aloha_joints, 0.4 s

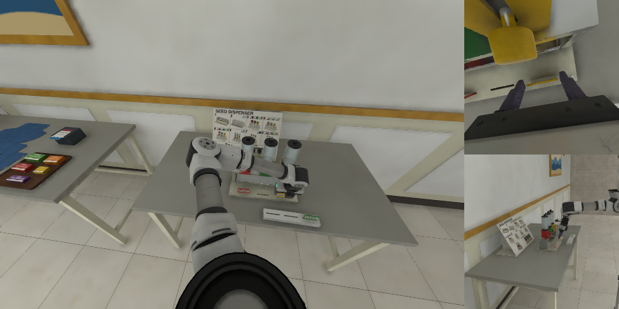R joints -27 91 113 111 116 68 89, 705 -195 48, 30 -1 -95, -2 -100 0, 70. Torso joints 674. Base. Head 7 44. Camera 252 10 720, 72 9 -69, 12 -99 0
[-0.475, 1.589, 1.964, 1.939, 2.026, 1.184, 1.551, 0.63, 0.674, 0.000, 0.000, 0.000, 0.120, 0.760]

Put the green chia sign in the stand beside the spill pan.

[-0.465, 1.690, 1.851, 2.016, 1.899, 1.266, 1.525, 0.63, 0.674, 0.000, 0.000, 0.000, 0.121, 0.760]
